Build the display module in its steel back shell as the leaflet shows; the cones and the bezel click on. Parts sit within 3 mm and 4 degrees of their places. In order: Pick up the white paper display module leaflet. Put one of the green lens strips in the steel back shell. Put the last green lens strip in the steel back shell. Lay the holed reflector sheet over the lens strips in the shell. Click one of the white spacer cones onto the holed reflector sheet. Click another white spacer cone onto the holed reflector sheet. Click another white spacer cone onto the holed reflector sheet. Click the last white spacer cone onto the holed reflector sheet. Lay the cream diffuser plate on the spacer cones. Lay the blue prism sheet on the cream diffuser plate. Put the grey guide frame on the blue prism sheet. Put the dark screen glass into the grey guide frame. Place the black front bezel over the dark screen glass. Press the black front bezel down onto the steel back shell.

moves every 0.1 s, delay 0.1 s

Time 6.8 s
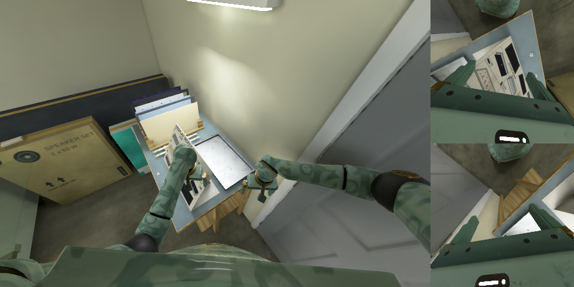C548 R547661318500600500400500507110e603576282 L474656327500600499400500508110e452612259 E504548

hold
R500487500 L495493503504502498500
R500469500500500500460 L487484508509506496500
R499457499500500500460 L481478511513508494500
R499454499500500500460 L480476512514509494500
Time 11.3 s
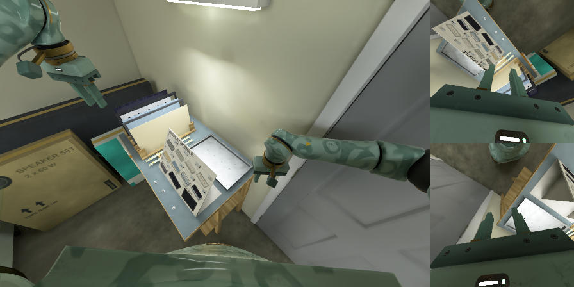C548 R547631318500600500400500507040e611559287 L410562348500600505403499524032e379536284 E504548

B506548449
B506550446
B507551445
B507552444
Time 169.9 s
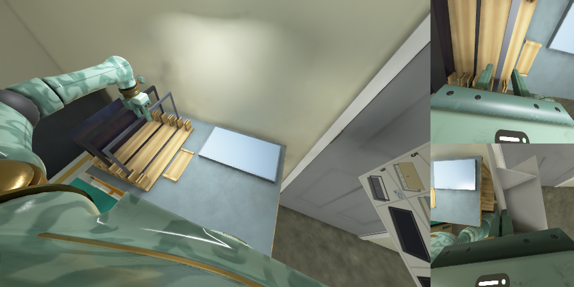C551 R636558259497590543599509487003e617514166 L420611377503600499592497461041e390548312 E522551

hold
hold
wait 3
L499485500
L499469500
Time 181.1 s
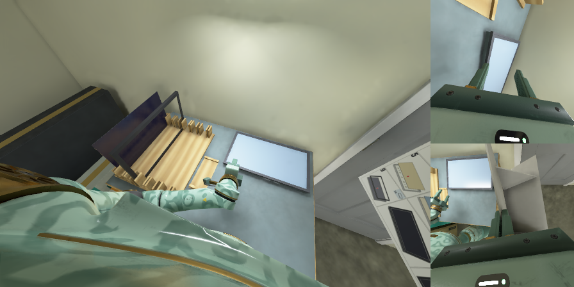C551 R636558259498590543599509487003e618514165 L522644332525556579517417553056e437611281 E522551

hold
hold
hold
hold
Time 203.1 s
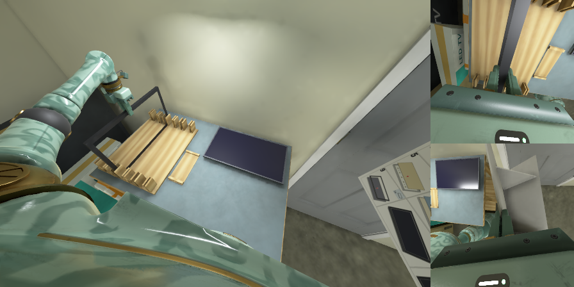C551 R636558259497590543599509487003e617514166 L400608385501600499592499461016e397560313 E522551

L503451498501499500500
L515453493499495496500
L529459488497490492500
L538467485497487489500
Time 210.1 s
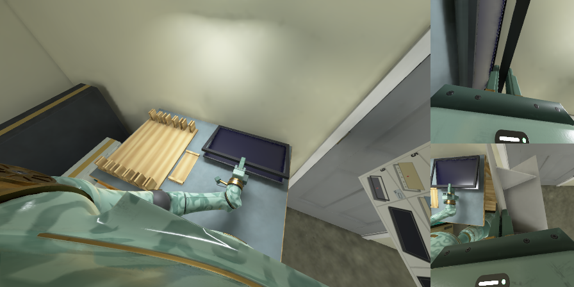C551 R636558259497590543599509487003e617514166 L536653347537510592503401510015e455610281 E522551

L498504497493500502500
L499501498
L499500499499500500500
hold
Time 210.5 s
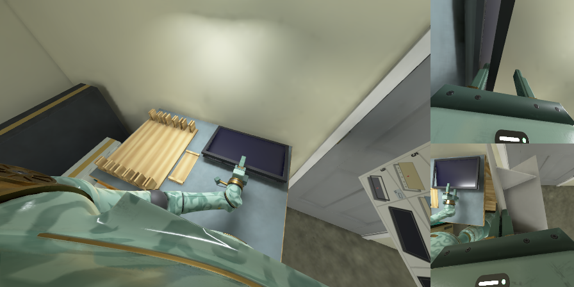C551 R636558259497590543599509487003e617514166 L535654346536518591506402517052e453610282 E522551

L498500496
L496501491
L496501489
L496501490
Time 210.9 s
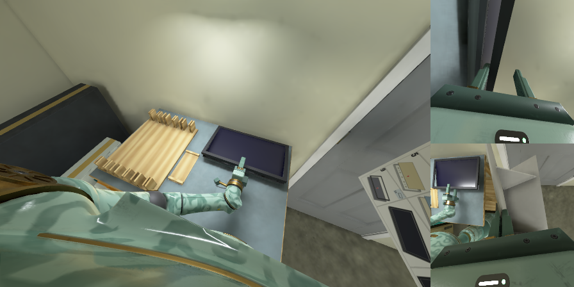C551 R636558259497590543599509487003e617514166 L534655344536519591507402518052e452611281 E522551

L497502493
L498504495
L498505495499500501500
L497503493498500501500
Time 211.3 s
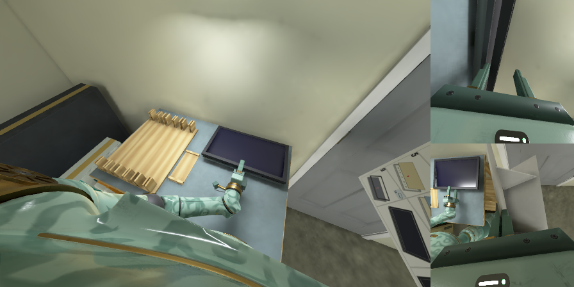C551 R636558259497590543599509487003e617514166 L533656341536519591507402518052e451612279 E522551

L495496489494500502500
L493489484489499504500
L492482484486499506500
L493477485484500506500e484501494
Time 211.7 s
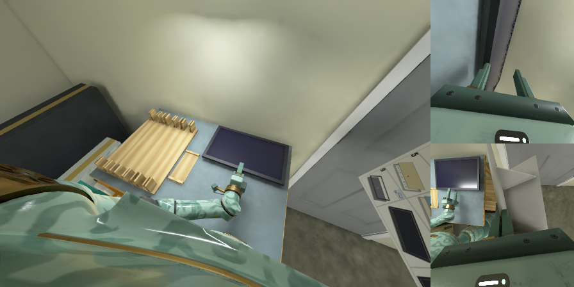C551 R636558259497590543599509487003e617514166 L531655336535529589510404527052e446613276 E522551

L494474487483500506500e490500496
L496475489484500506500
L497485493490500504500
L499494498
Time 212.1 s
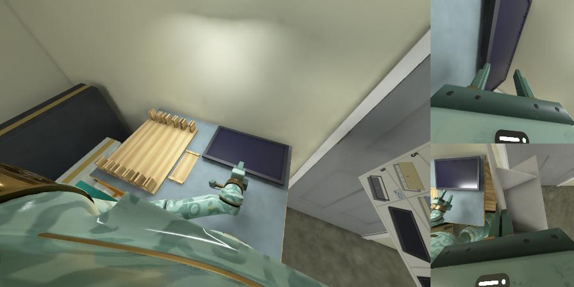C551 R636558259497590543599509487003e617514166 L529645330531553579519415550052e441613273 E522551

hold
L500500501500500500500
hold
hold
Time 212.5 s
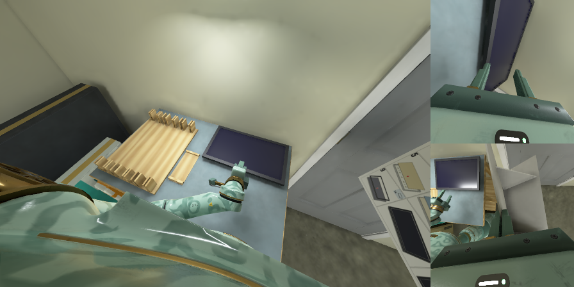C551 R636558259497590543599509487003e617514166 L529643329530556577520417552052e441613273 E522551

L487484508
L475468517
L469465523
L468468525
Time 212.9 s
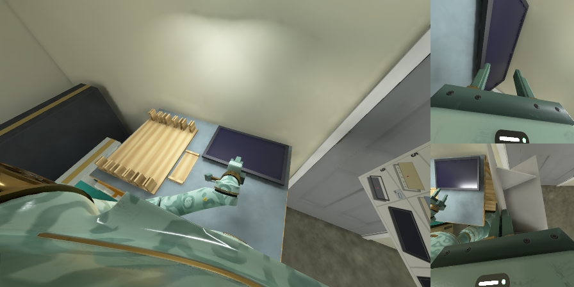C551 R636558259497590543599509487003e617514166 L524636333530556577520417552052e436613275 E522551

L466471525
L465473526501500500464e471488518
L464475527e470485519
L464477528500499500460e470483517
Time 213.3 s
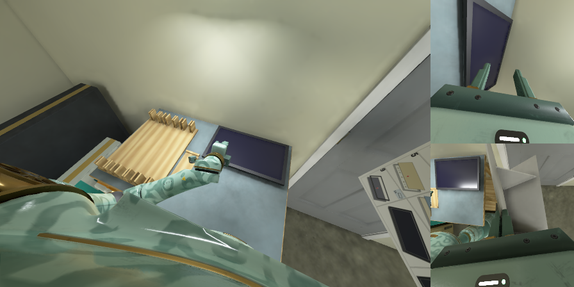C551 R636558259497590543599509487003e617514166 L509624344531556577520417552050e425608281 E522551

L463479528500500500481
L463479528
L462480528
L462480528
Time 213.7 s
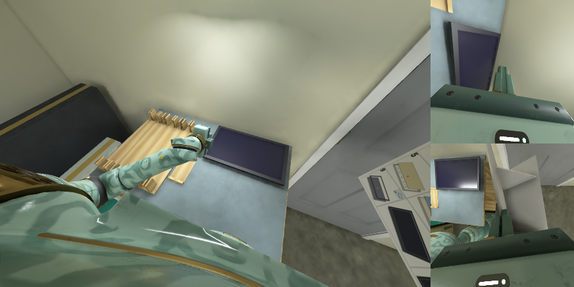C551 R636558259497590543599509487003e617514166 L493614357531556577520417552000e411600289 E522551

L462481528
L462482528
L463481528
L465482526
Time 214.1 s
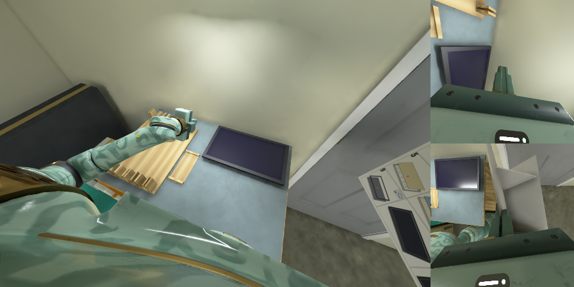C551 R636558259497590543599509487003e617514166 L477606369531556577520417552000e397586294 E522551

L478488516
hold
hold
hold
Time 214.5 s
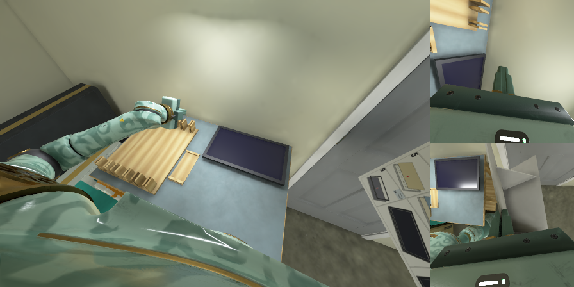C551 R636558259497590543599509487003e617514166 L467601377531556577520417552000e390577295 E522551

hold
L499500500
L499501500
hold
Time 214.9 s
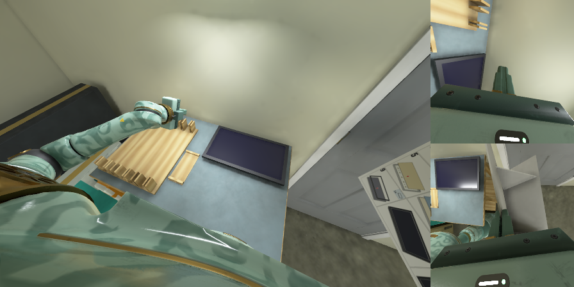C551 R636558259497590543599509487003e617514166 L467601377531556577520417552000e390577295 E522551

hold
hold
R500501500 L500502500
R500506500e497501500 L500507500e500505502
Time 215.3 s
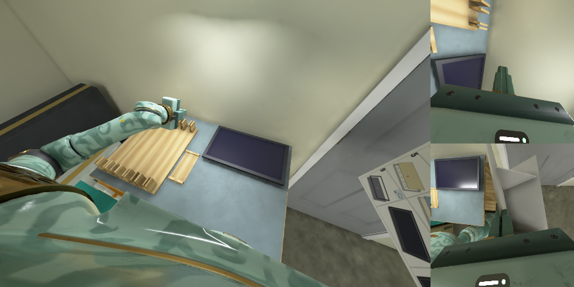C551 R636558259497590543599509487003e617514166 L467601377531556577520417552000e390577295 E522551

R499513500e496504501 L500514499e498510504
R499519500e496510501 L500520500e498515504
R500524500e496512501 L500525500e499518502
R500524499e497513501 L500525500e499518502
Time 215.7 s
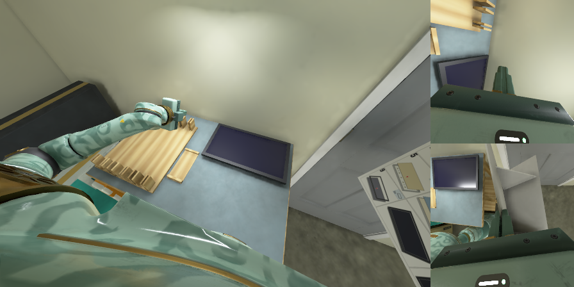C551 R636558258497590543599509487003e615510165 L467602376530556577520417552000e389575295 E522551

R500521499499500500500e497514501 L499522499e499517502
R500520499e497514502 L499521500e499517503
R499521500e497516501 L500522500e499518503
R499520500e497516501 L500521500e499518503
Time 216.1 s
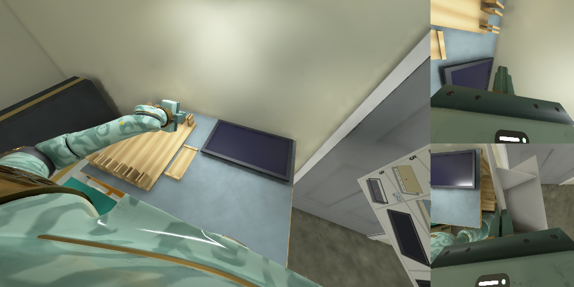C551 R635560257497590543599509487003e614507165 L467603375530556577520417552000e388573295 E522551

R500520499e497516501 L500521500e499518502
R500518499e496514501 L499519500e499517503
R500517499e496514501 L499517499e498516503
R499514499e495514501 L500514499e498514504
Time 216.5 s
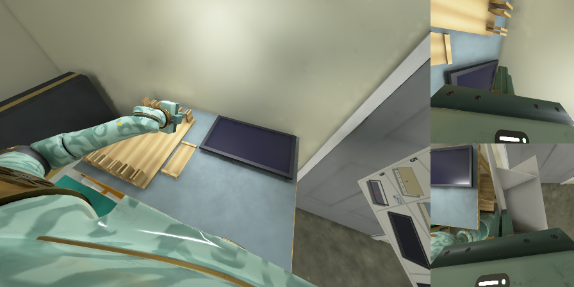C551 R634559256497590543599509487003e612504164 L466602374530556577520417552000e387572294 E522551

R499508499e495508500 L500508500e498508504
Re497501500
hold
R500499499
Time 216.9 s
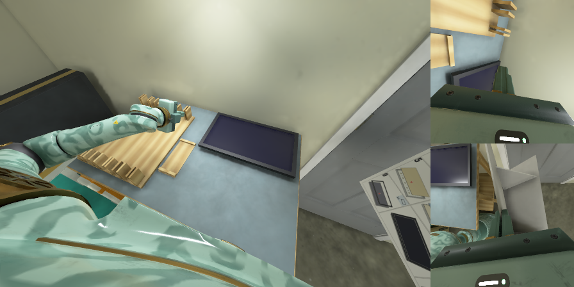C551 R634557254497590543599509487003e610503163 L466600372530556577520417552000e386571295 E522551

hold
hold
R488498505502502507500
R476496510503503515500
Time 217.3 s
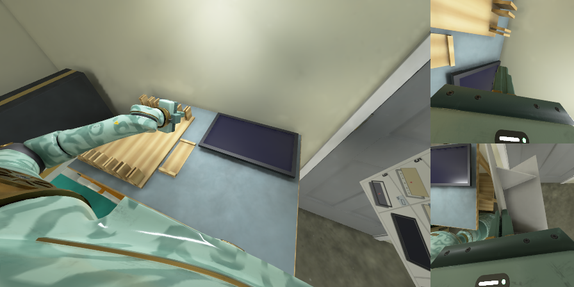C551 R633557255496590543599510486003e610503163 L466600372530556577520417552000e386571295 E522551

R468496513502501518500
R463497515502498517500
R458498518502495516500
R454499520502492516500
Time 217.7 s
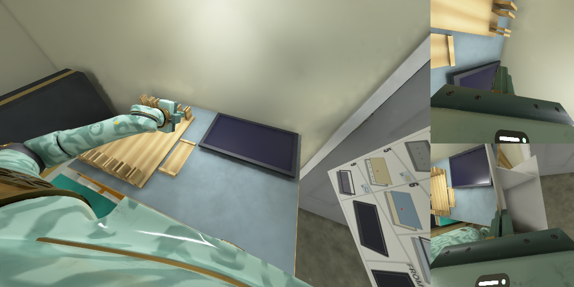C551 R619556261473584546592537487003e614507165 L466601372530556577520417552000e386571295 E522551

R451501521501490515500
R451502522500488513500
R454502520500486511500
R459502518500487509500
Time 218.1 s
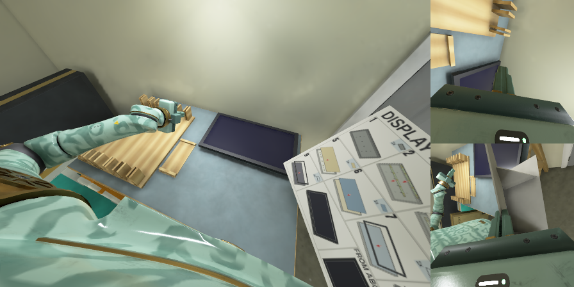C551 R598557271449576540584555502003e624518174 L466601372530556577520417552000e386571295 E522551

R460503518500487508500e522583552
R457503521500485508500e512580566
R453502525500483507500
R452503525500483507500
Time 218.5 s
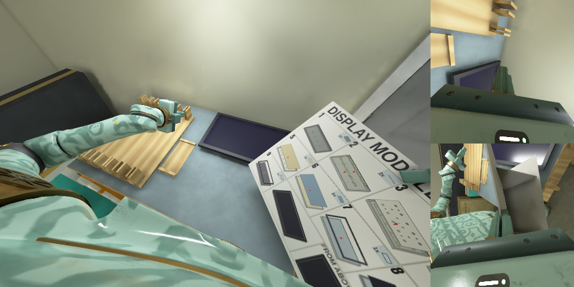C551 R580559279435571526576563519003e632548198 L466600372530556577520417552000e385571295 E522551

R453503523500482506500
R455503521500482504500
R457503522500482503500
R458503523500482502500
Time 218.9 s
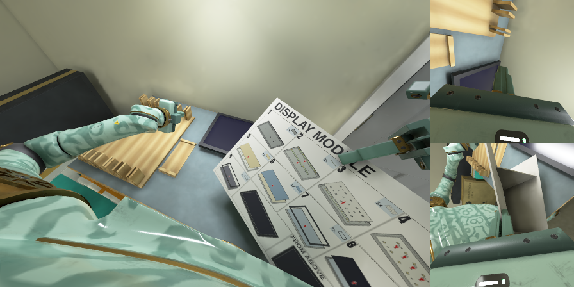C551 R560561289426567506564567538003e629560227 L466601372530556577520417552000e386571295 E522551

R459503523500482501500
R460503523501483500500
R461502524503483499500
R462502526504483498500
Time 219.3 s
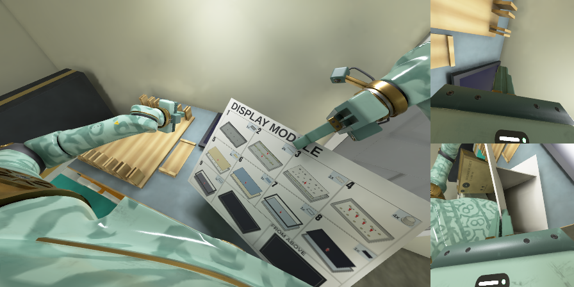C551 R542563300428568485552566555003e618559251 L466601372530556577520417552000e386571295 E522551

R463505528505484498500
R464509530507485497500
R468516529508487496500
R475526527509491497500
